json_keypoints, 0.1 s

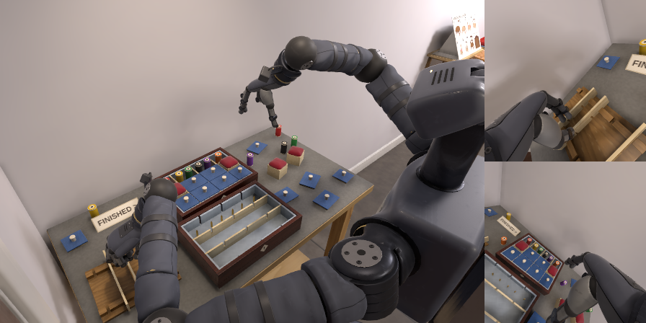R 509 -11 348, 0 0 -100, 100 0 0, 96, tips 15 -12 123, 23 106 124, 6 106 125, -10 40 66, -21 39 60. L 555 422 95, 1 0 -100, -39 -92 -1, 15, tips 15 -31 124, 23 -62 125, 6 -62 125, -10 -40 66, -21 -39 59. Base. Camera 11 584 776, 55 -58 -60, -73 -69 0
{"right": {"points": [508.8, -11.3, 467.9, 450.7, -11.2, 347.9, 566.7, -11.4, 347.9], "thumb": [15.1, -12.3, 123.0], "index": [23.2, 105.5, 124.3], "middle": [5.9, 106.3, 125.3], "ring": [-10.2, 40.3, 66.4], "little": [-21.3, 38.6, 60.1]}, "left": {"points": [554.0, 421.8, 214.9, 548.1, 405.8, 94.9, 561.7, 438.4, 95.0], "thumb": [15.1, -31.5, 124.2], "index": [23.5, -61.6, 125.2], "middle": [6.3, -62.2, 124.8], "ring": [-9.9, -40.0, 65.8], "little": [-21.1, -38.8, 59.2]}, "base": [0.0, 0.0, 0.000]}

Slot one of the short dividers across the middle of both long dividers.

{"right": {"points": [508.5, -11.1, 468.3, 450.4, -11.0, 348.3, 566.4, -11.2, 348.3], "thumb": [14.9, -12.0, 123.1], "index": [23.1, 105.6, 124.2], "ring": [-9.5, 40.5, 66.2], "little": [-21.0, 38.4, 59.9]}, "left": {"points": [568.0, 452.5, 205.7, 564.3, 435.7, 85.6, 573.2, 470.1, 85.8], "thumb": [15.3, -31.3, 124.2], "index": [23.9, -61.9, 125.1], "middle": [6.3, -62.3, 124.8], "ring": [-9.9, -40.3, 65.1], "little": [-20.9, -39.1, 59.5]}}
